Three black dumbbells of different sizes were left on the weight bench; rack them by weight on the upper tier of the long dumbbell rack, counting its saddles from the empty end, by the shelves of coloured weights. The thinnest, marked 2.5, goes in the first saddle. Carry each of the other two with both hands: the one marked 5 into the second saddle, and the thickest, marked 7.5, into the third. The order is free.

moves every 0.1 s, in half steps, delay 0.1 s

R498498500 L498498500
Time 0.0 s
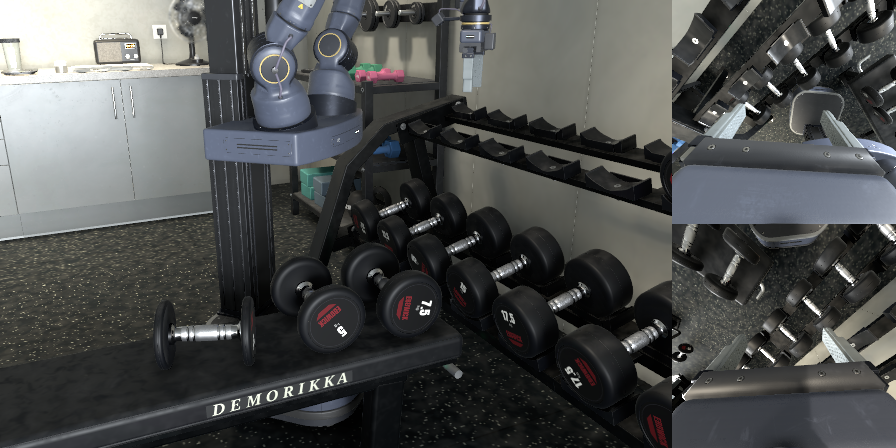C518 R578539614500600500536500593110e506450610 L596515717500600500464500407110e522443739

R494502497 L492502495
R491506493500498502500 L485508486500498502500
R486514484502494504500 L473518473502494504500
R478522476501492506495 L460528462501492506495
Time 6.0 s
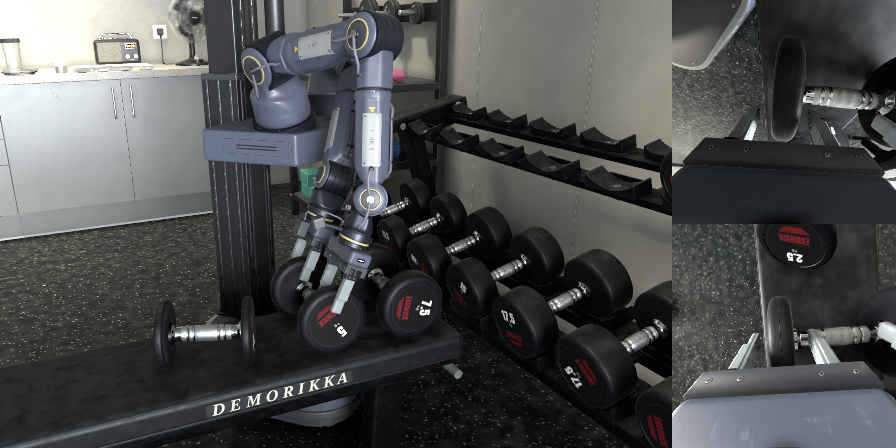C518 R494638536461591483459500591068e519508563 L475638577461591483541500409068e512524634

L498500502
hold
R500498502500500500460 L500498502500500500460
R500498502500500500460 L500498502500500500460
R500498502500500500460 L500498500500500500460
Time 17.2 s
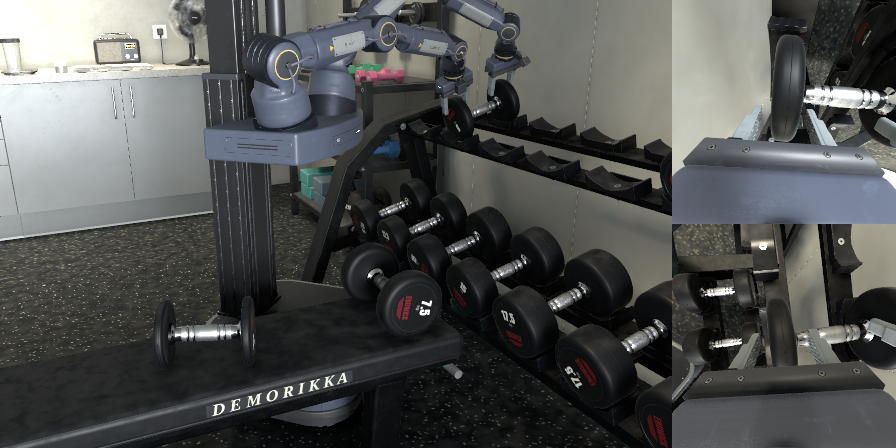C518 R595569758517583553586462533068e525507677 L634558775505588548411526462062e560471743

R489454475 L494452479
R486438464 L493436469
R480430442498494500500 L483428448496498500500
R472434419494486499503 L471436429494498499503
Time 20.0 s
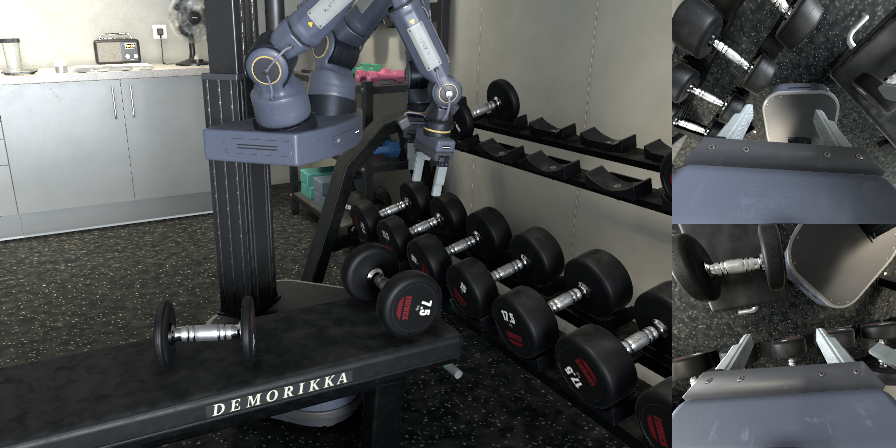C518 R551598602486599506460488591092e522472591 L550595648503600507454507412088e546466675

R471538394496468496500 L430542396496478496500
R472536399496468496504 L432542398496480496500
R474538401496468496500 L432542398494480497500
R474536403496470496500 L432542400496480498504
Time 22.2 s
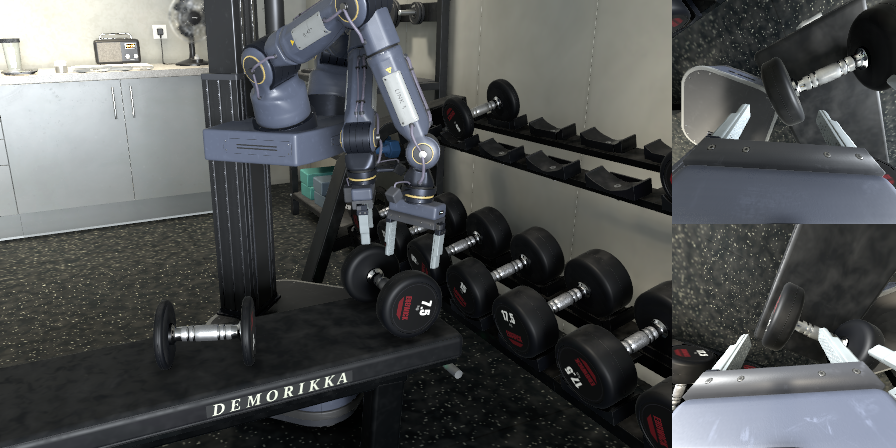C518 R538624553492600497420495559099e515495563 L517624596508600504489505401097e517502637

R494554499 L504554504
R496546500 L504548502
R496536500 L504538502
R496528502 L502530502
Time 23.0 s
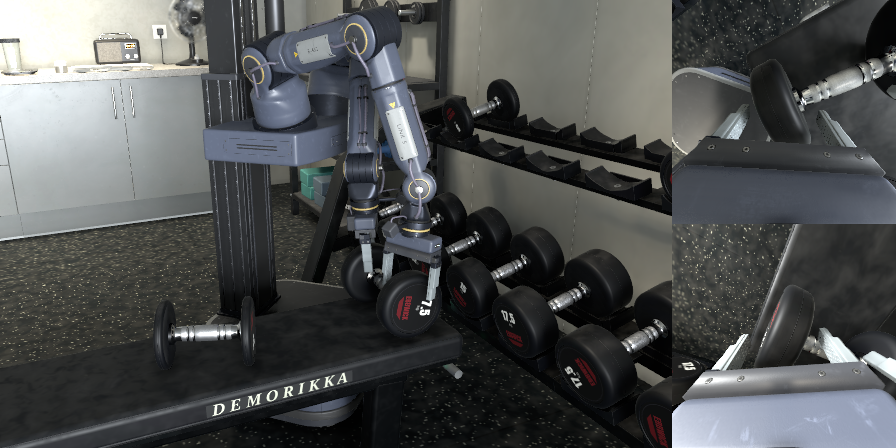C518 R537640553492600497420495559099e518507562 L518640597508600504489505401097e517514635

R500498500500500498460 L500498502500500500460
R500498502500500500460 L500498502500500500460
R500496502500500500460 L498500502500500500460
R500496502500500500460 L498500502500500500460
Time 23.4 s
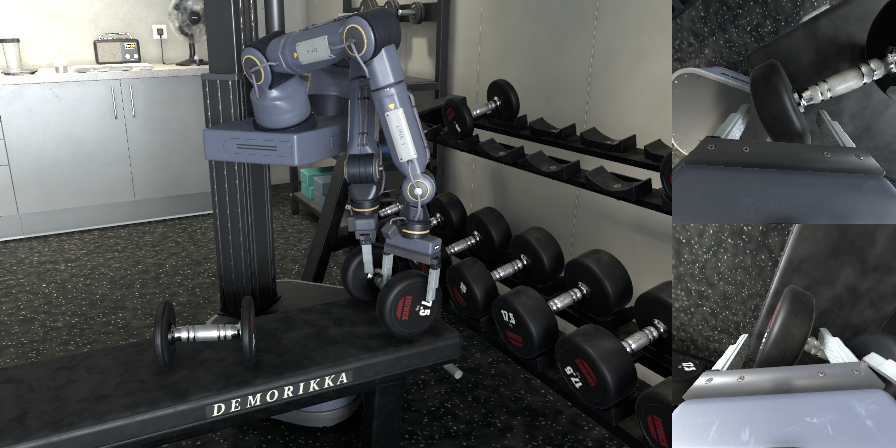C518 R537640553492600497420495559088e518507562 L518640597508600504489505401082e517514635

R498498502500500500460 L500498502500500500460
R500498502500500500460 L500498502500500500460
R498498504500500500490 L500498502500502500490
R498498504500500500490 L500498502500502500490
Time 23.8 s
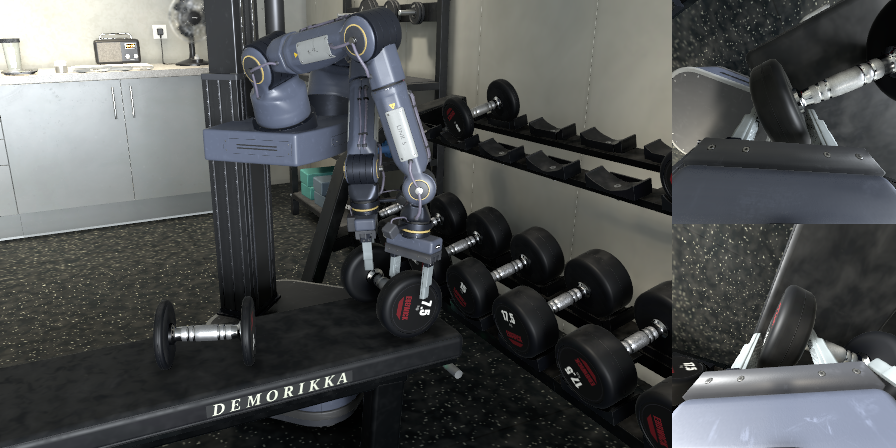C518 R537640552492600497420496560063e518507562 L518640597508600504490504401063e517514635

R496498504500498500490 L500498502500504500490
R496498504500492500500 L500498502500508500500
R496498504502486502500 L500498502500514500500
R498498504502480502500 L500498502502520500500
R498498504502474502500 L500498502502524500500
L500498502502526500500
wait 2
R496490504 L500488502
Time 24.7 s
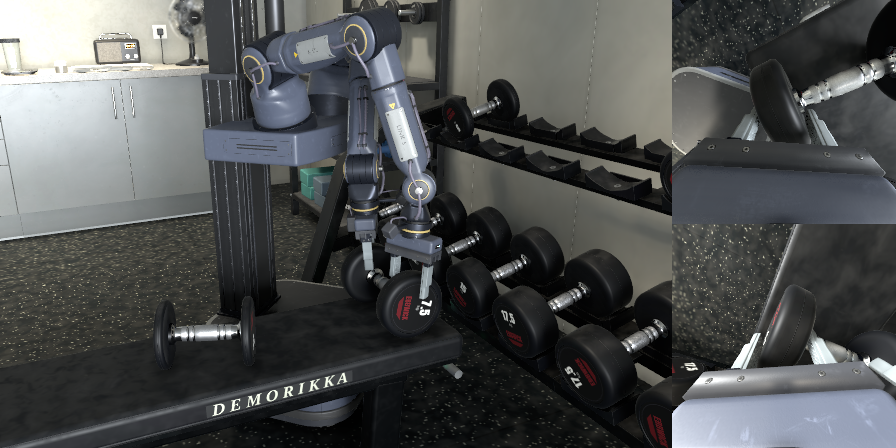C518 R537640552492600497420496560063e517507562 L518640597508600504490504401063e517514635

R496478504 L500478502
R496460504 L500458504
R498436504 L500436502
R504406500 L498406498
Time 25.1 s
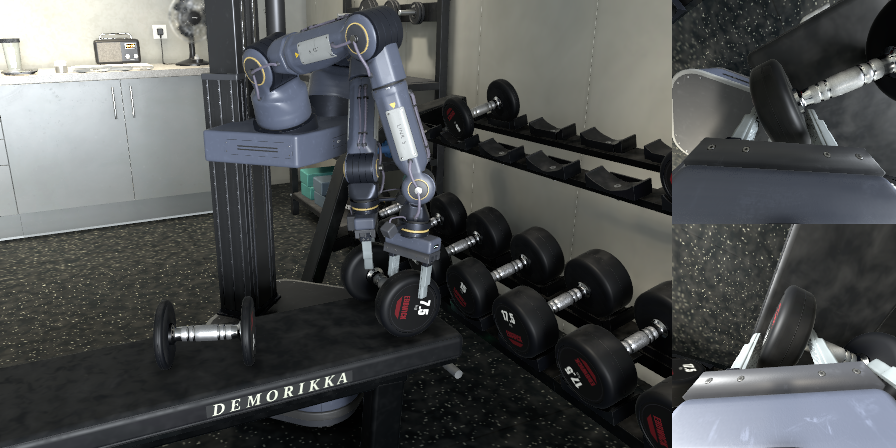C518 R536637553491600498421494561064e517504562 L518637598508600505487506401063e517510636

R508386499 L503390492e520416522
R510350503500476498500 L504356498500522500500
R513346509500478498500 L511350507500524500500
R522354522500482498500 L524358521500528500500
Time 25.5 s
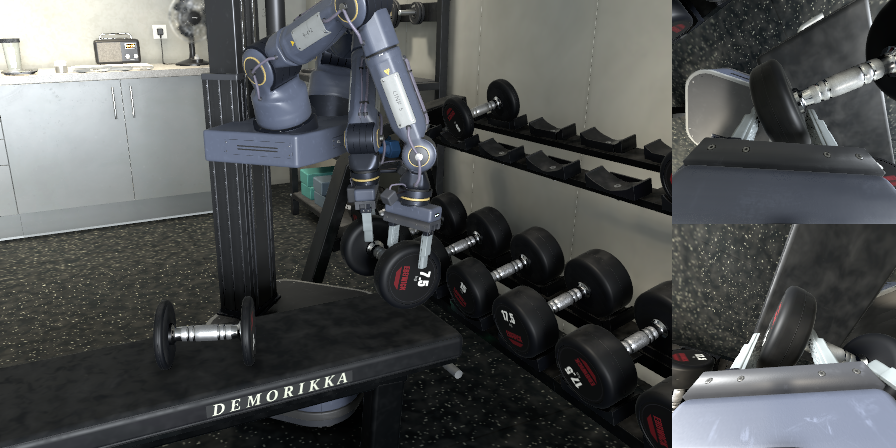C518 R537614553491600497421494561065e510484565 L519614598508600504486505401063e519491641

R527382533500486498500 L537388534500532500500
R534398544502492498500 L551400548500536500500
R539406552502494496500 L560408557500540498500
R540418560502498496500 L568420565500542498500
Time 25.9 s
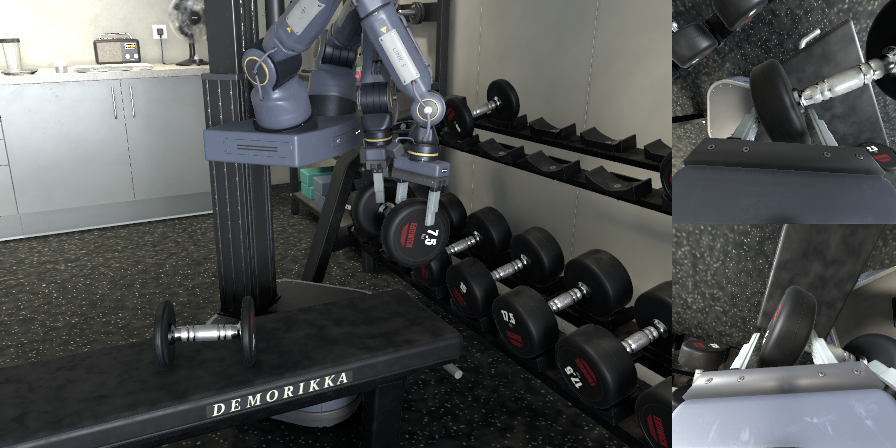C518 R542598562490600498428494569065e507472572 L530598608508600503475505403063e527475653

R540428562500500498500 L571430568500544500500
R540434564502500498500 L573436568502544500500e571468576
R540436564502500496500 L572436566502544498500e564474577
R539436566503502494500 L572434566502546498500e554476578
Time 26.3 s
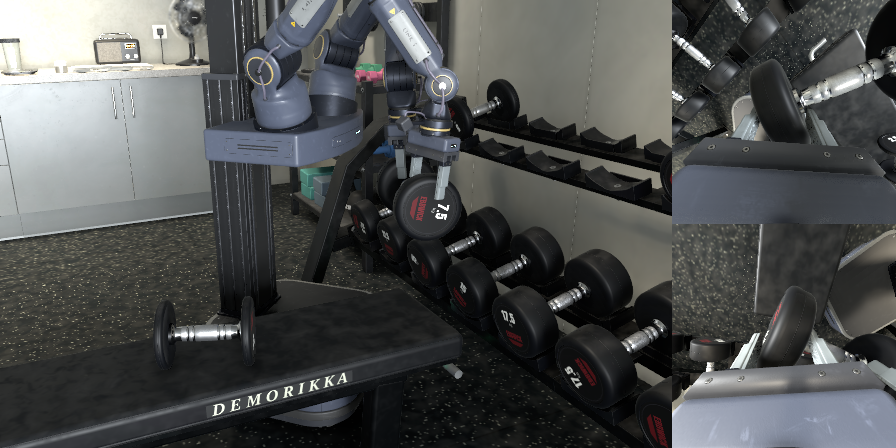C518 R550589575490600500441494580065e508466580 L546588622509600502459505409064e539466668

R537434568503502494500 L574432566504546498500
R539434568503502494500 L572432566504546498500
R537436568503502494500 L572432564504546498500
R537436570503504494500 L574432562504546498500
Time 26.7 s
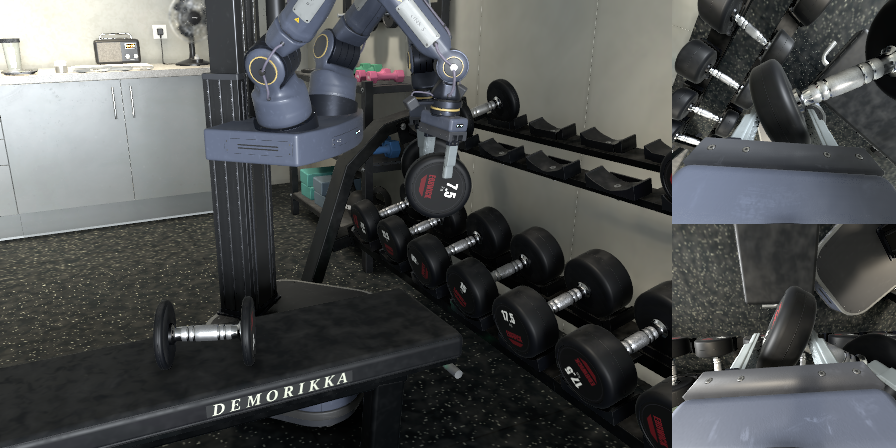C518 R557580589491600504457492590065e509462587 L562579636509600502442507419064e547460686

R537436570503504492500 L574430562504546496500
R537434572503504492500 L574428560504548496500
R539434572503504492500 L574428560506548497500
R539434574503506494500 L574428558506548499500
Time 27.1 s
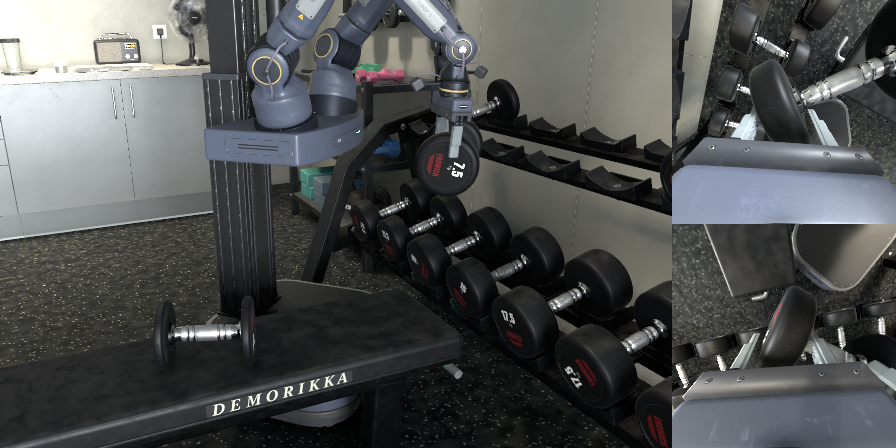C518 R564571604494599508475490596065e510458594 L578569649511599503427510432064e550457702

R540432577503506492500 L578426560506548497500
R540432579503506492500e510492539 L576426558506552497500
R538432578503508492500e510494541 L575424556506552497500
R540432583503508490500e512496541 L576424558509552495500
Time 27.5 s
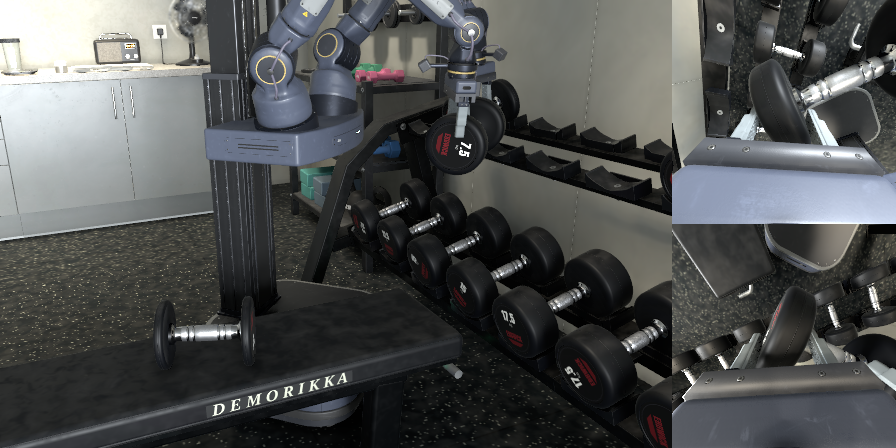C518 R572562621496599512496488599065e511456603 L596559662512599503414512451065e552456715

R540434583503508490500e512498541 L575422556507552493500
R539434587505508490500e516500544 L574424558509552495500
R541436593505508488500 L574424560509552493500
R543442593505508486500 L570428562509550491500
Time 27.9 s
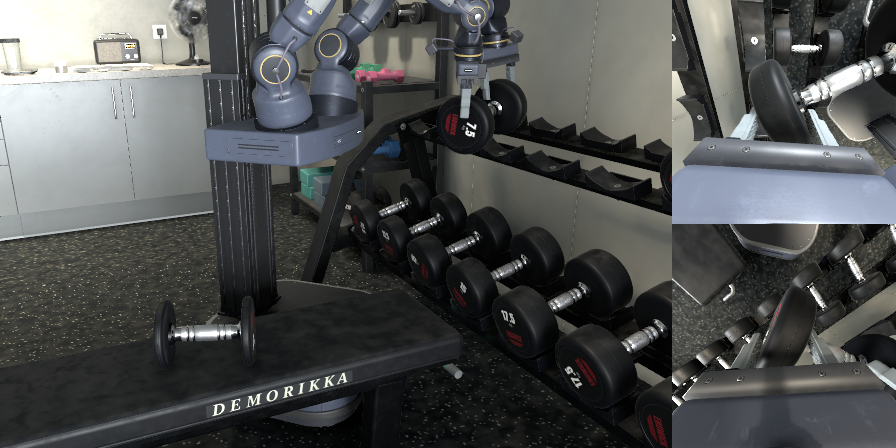C518 R580554640502599515518485597065e513455614 L612548675515599503405516472065e552456724

R542446597505506486500 L568430563511548491500
R544452599505506486500 L565432567513548491500
R542460601506506484500 L561438567513546489500
R540470601506504481500 L553444568513544487500
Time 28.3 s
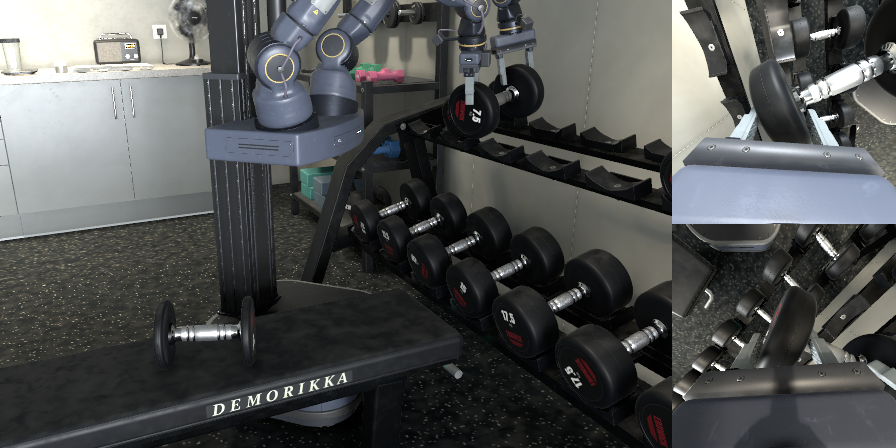C518 R588550659509598518533480592065e515456622 L625541687520598504403520489065e552457728

R536476598506502481500 L547450569514542485500
R536482600504500478500 L543454573516540484500
R536488600504498478500 L539458572516538484500e503508530
R533490590504496478500 L533460566516536484500e503508528
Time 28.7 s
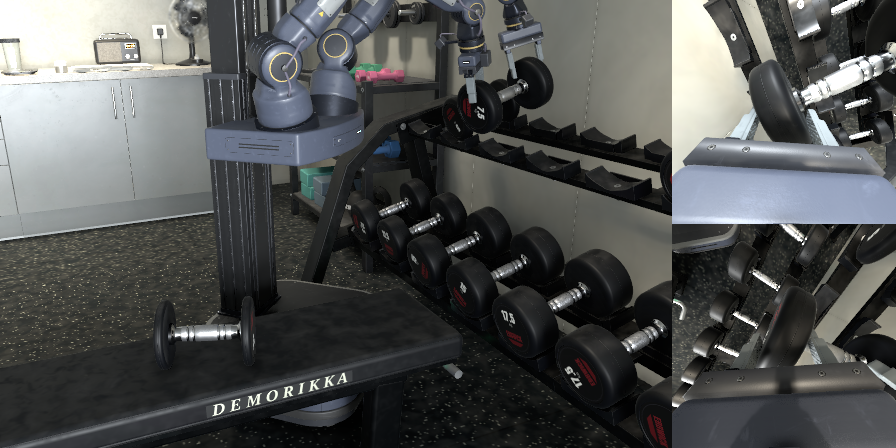C518 R597553683522595522546470584065e519461639 L637538704531595506405531508065e551458736

R532488582502494480500 L530462559516534486500e504506521
R530488563500492482500 L527468547513530487500
R531490549498488484500 L526474539513526491500
R529492535495486487500 L525482529511522493500
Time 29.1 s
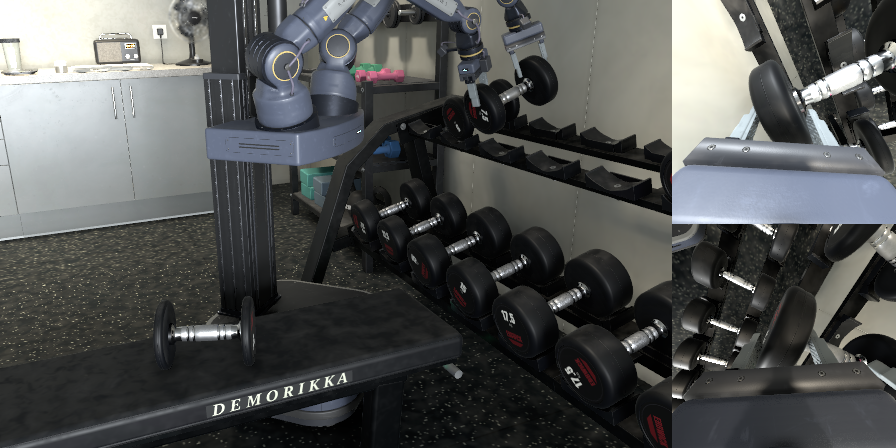C518 R604557698530592524550464578065e522469650 L644539716538592506408536517066e552460740

R528490525 L524482523511520495500
R519484514495482489500 L515478514
R513480507 L507472507
L500466502
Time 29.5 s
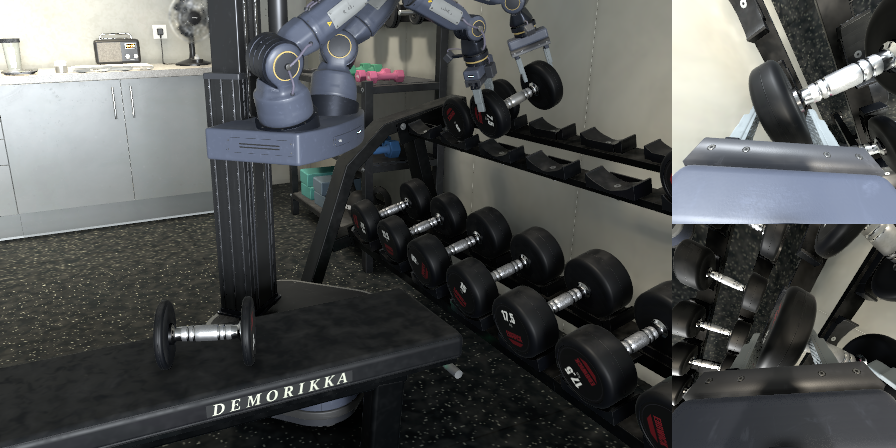C518 R608561703531592524551463578065e525475653 L649543719538592507409537519066e554463741

R502468498493482489500
hold
L494464499
R498470498
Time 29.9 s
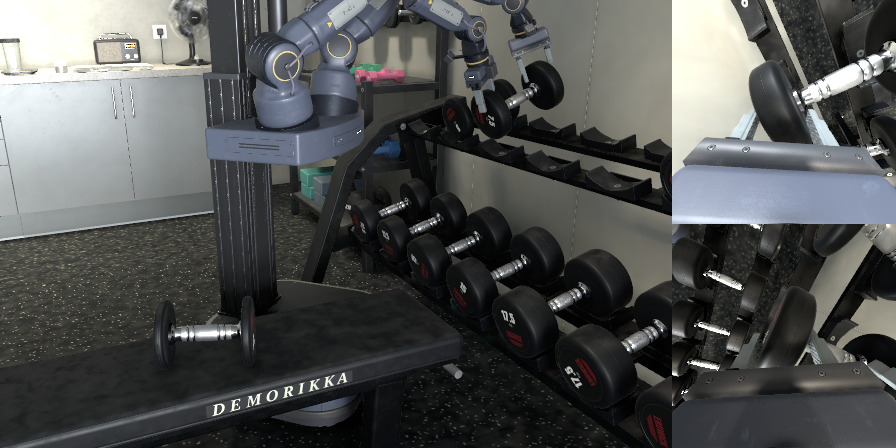C518 R609561703531592524551463578065e525475654 L649542720539592506409537519066e555463741

R498474498 L494470499
R498476498 L496474500
R500480498 L498478502508516499500
R502484498493480493500 L500482504
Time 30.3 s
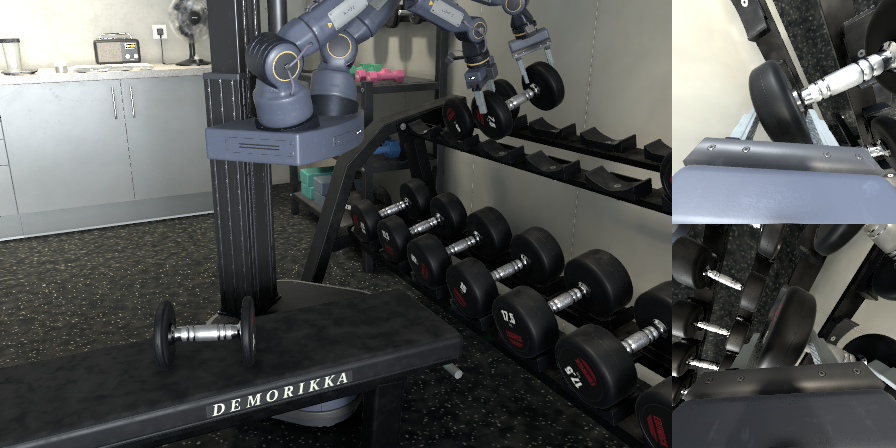C518 R609562703531592524551463578065e526476654 L650544720538592506409537518066e555464741

R504486500 L500484504508516499500
R504486498 L500486502
R502486498493482493500 L500484500
R502486498 L500486502508516499500
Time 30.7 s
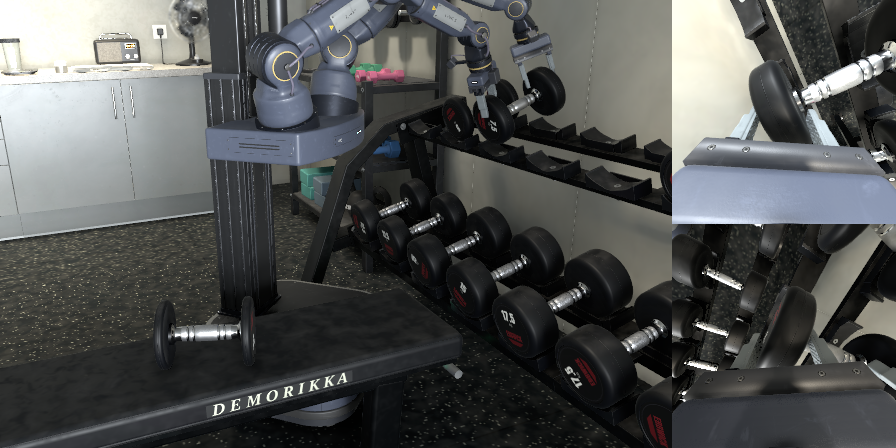C518 R611565703530592523550464579065e528480655 L652548721538592506408536517066e558466741

R502486500 L500484502
R502488500 L498486502
R502488500 L500486502
R502486500 L500484502
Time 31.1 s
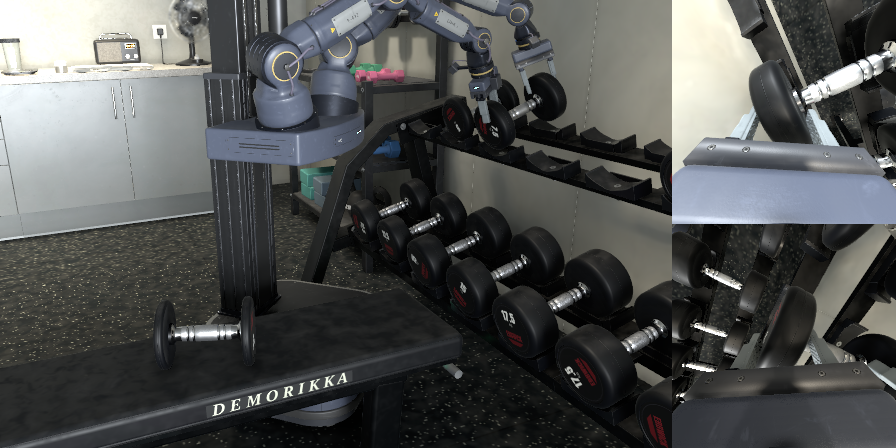C518 R612569704529593523550464579065e530483655 L653552721537593506408536517066e560469741

R506480503495482493500 L504478504508516499500
R510474503493482493500 L507474507
R512470503492482495500 L510472505508518503500
R510468503492482497500 L510474505506518505500
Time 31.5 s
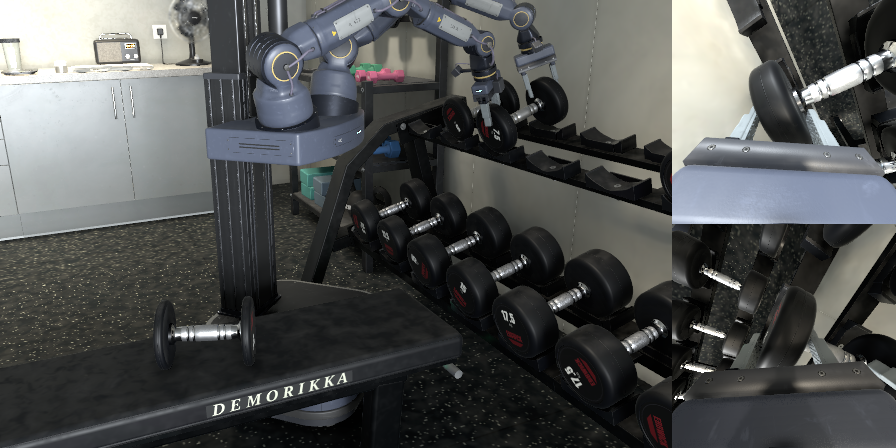C518 R614571705527593523551466579065e532488656 L656555722535593505407534517066e562472741

R508468503490482499500 L508476505506518505500
R506470503492482497500 L508478505506518505500
R508472503492482497500 L508480505506518505500
R506472501492482497500 L506480505506516505500
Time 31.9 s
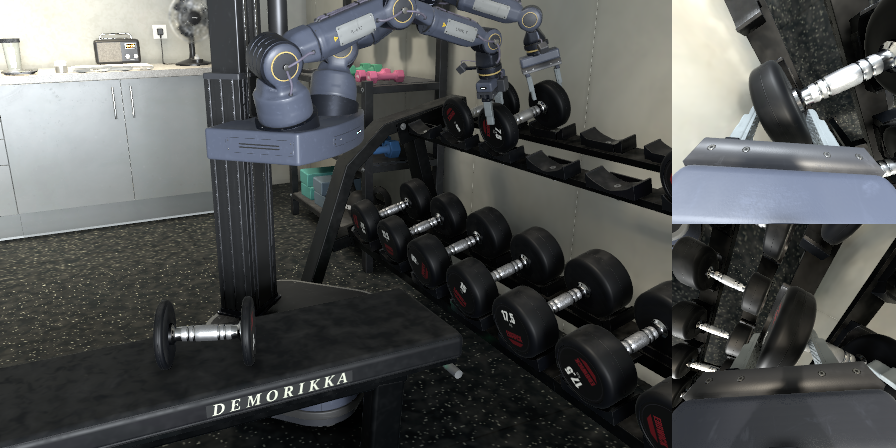C518 R616571705521596520553472580065e534496658 L658558723529596502405528516066e567478740

R504474500495482493500 L502480504506516503500
R500476500 L500480502506516501500
R500476500 L498482504506516501500
R500478500 L498486504
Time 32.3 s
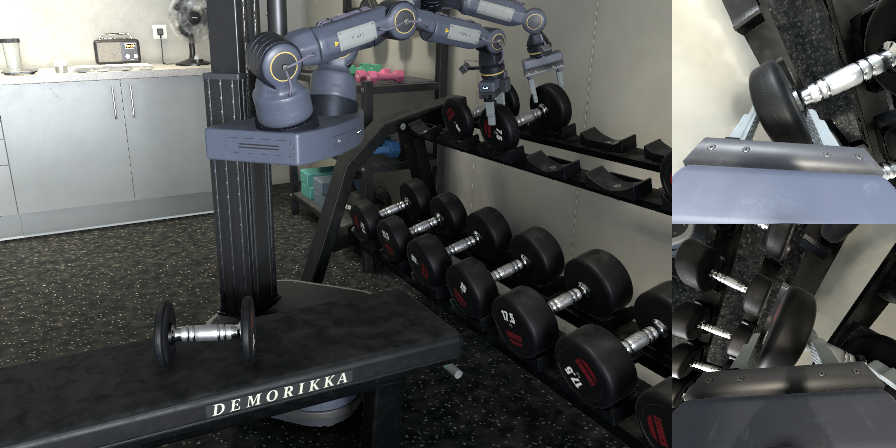C518 R616571706520596519553473580065e535500659 L659559724527596501405527516066e568480740

R500478500 L498486504506516503500
hold
hold
R498476500498492496500 L496482502504510500500
R498498502500498500528 L496498502500502500528
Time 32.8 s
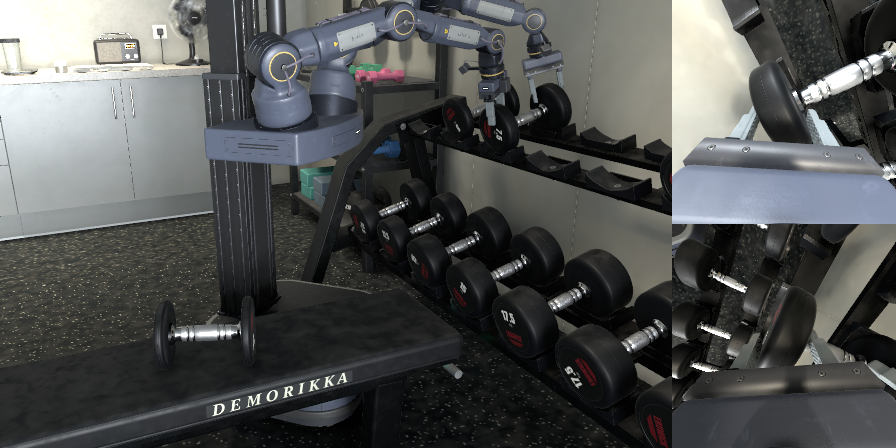C518 R616571706520596519553473580065e535500659 L659559724527596501405527516066e568481740

R498496502500500500500 L496496502500500500500
R498496502
hold
L494510501
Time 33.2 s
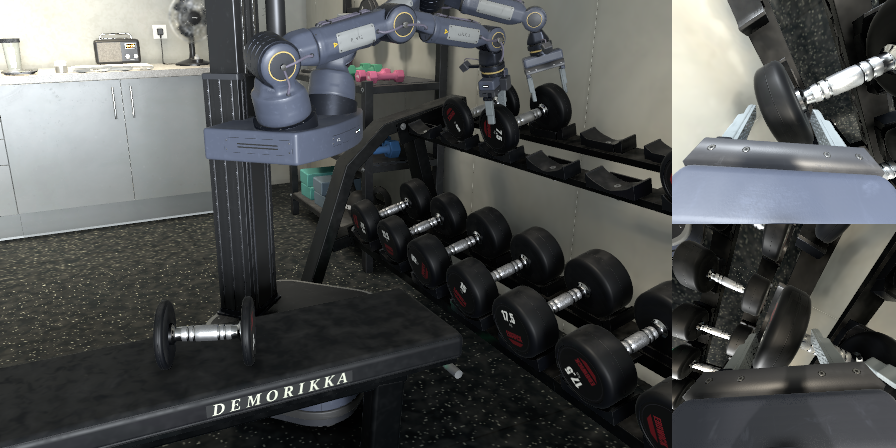C518 R617570706520596520554472580091e536502659 L659558724528596501405528516093e569481740

hold
R494498495 L494498499
R492486495 L492484501
R491470493 L490468501
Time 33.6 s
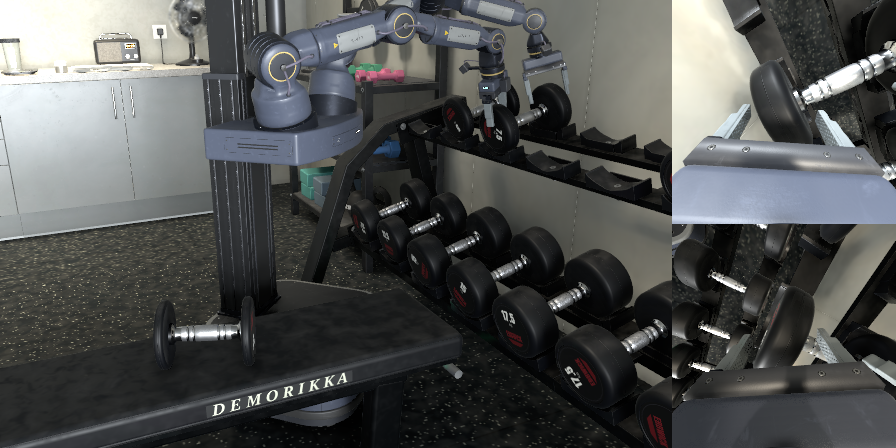C518 R617571706520596519554473580093e535501659 L659559724527596501405527517094e568481740

R487448491 L484448498
R482430484 L478430496500498500500
R467416470500498500500 L467414489498492500500
R449412452498496502500 L456410479498482502500
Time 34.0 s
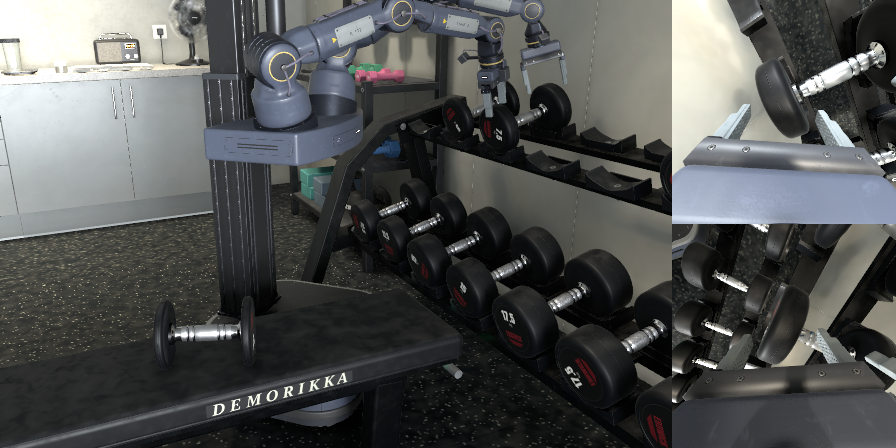C518 R615562704520596519553473580093e534493657 L657550724527596502405527516094e565476740

R428438434496492502500 L447436466496470504500
R417478425496488504500 L446474456494460503500
R414500421495486506500 L445496452494452503500
R412508418495486506497 L443500448493450505497
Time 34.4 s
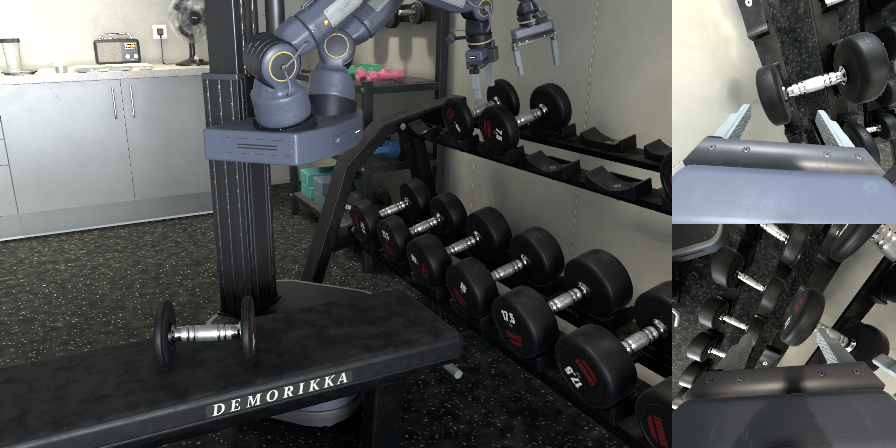C518 R601550692518597518549475583093e524469647 L647537717525597504403526496094e558465738

R410510420496486504500 L443502448493450505500
R410510420494486503500 L443502448493452505500
R406510416493486505500 L439504445494452503500e488484483
R403510409493486505500 L438504443494450503500
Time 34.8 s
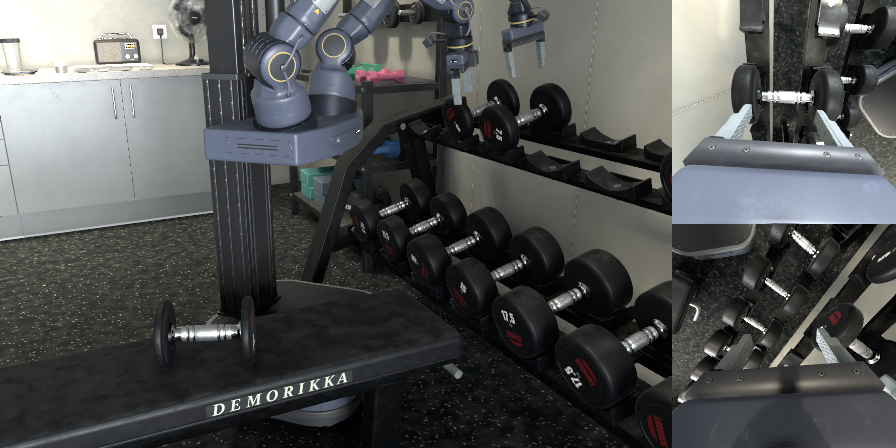C518 R581552673514598516539479590091e511453632 L634538705519598508413521456091e553459732

R399510407496488504500 L436504441492450503500
R399510405496488504500 L434504441494454503500
R399512405496488504500 L434504441494458503497
R399512405496488504500 L434504441494458503500
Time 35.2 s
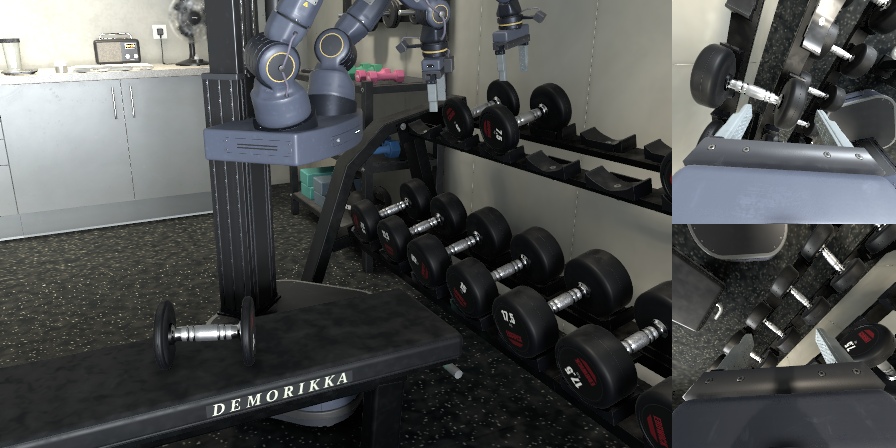C518 R560555653510598514531483593090e499445618 L620540693515599509432517428091e549455727

R401510407496488504497 L436504441494462503500
R403510407496490504500 L436504443496464504500
R401512405496490504500 L436506443496466504500
R403512407496490504500 L436504443496468504500
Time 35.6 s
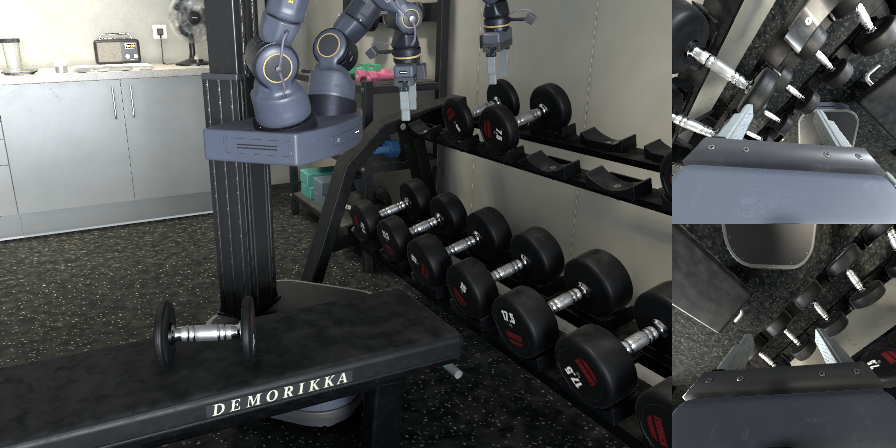C518 R540558633507599513524486596087e484441606 L607541680510599509455512412088e547452723

R405510408496490504500 L436504443496472502500
R403510405496492502500 L434504443496472502497
R403510407496492502500 L435506445496474502497
R405510408496492502497 L435506445496474502500
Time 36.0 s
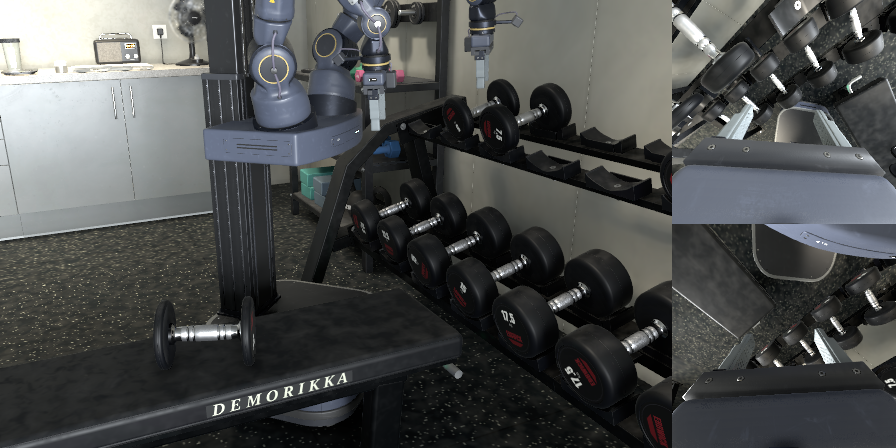C518 R519560614505599511517488598087e465441597 L593543668507599508474509404088e544450717

R407510408498492504500 L436506443496474502500
R407512406498492504500 L434504443496476502500
R407512406496492502500 L433506445496476502500
R405510404496492502500 L432506443496476502500
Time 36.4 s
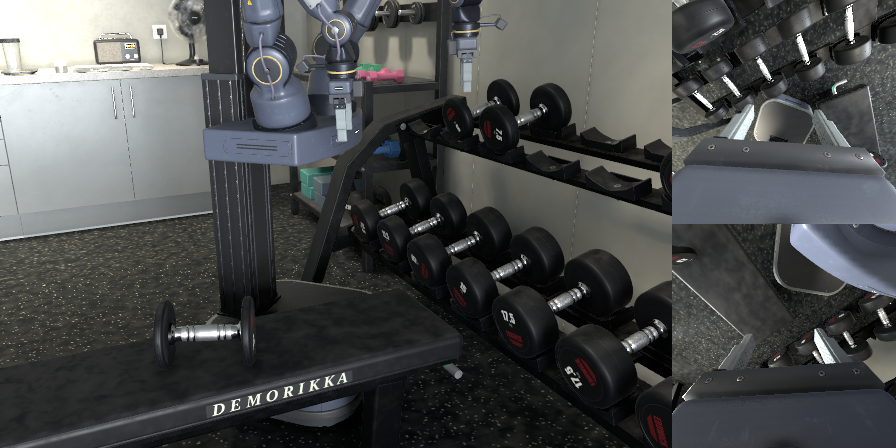C518 R502562597504599510512489599084e453442596 L581544657505600506490507401085e542449713

R405510404496492502500 L432506443496478502500
R407510404496492504500 L432506443496478504500
R406510402496494504500 L430506442496478502497
R406510402496494504497 L430504442496478502500e490502465
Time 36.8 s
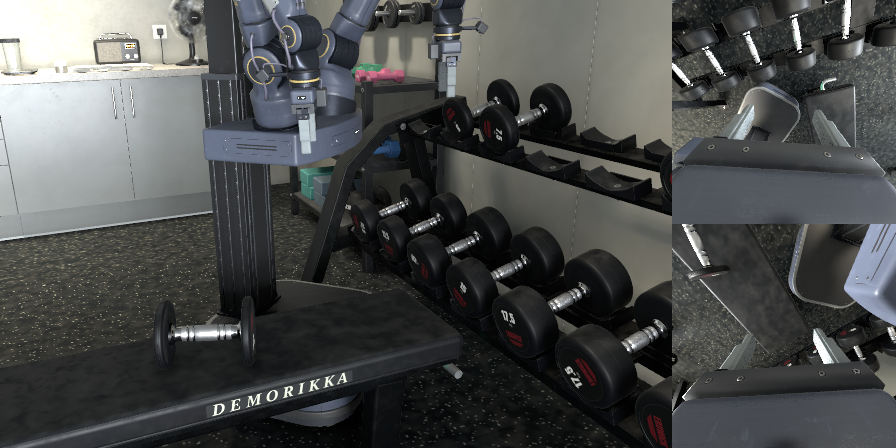C518 R482565577503600509506491599084e445442599 L567546645503600505508504400085e539448705

R404512400496492502500 L428506442496478502500
R406512400496492502500 L432506443496478502500
R406510400496494502500 L431506445498480502500
R408510402496494502500 L435504449498482502500
